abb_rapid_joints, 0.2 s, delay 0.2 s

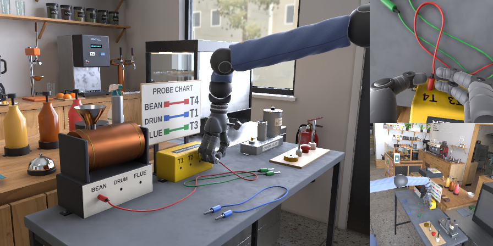R joints 117 31 -126 84 -69 23 35, 906 -265 40, 5 2 -100, -27 96 0, 16, tips 0 -20 159, 15 19 160, -15 19 160. Torso joints 565. Base. Camera 87 552 397, 76 -63 -19, -64 -77 1
MoveAbsJ [117.2,30.6,-125.7,83.8,-68.7,23.3,35.3], vmax, fine, tool0;
g_MoveTo 16.4;
Set_thumb [0.0,-20.2,158.5];
Set_index [15.2,18.7,159.6];
Set_middle [-15.2,18.7,160.1];
Set_torso [565.4];
Set_base [0.0,0.0,0.0];

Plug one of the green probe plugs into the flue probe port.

MoveAbsJ [118.0,31.3,-125.5,85.0,-69.1,23.2,35.7], vmax, fine, tool0;
g_MoveTo 20.8;
Set_thumb [0.0,-22.3,159.0];
Set_index [15.2,20.9,159.9];
Set_middle [-15.2,21.5,160.3];
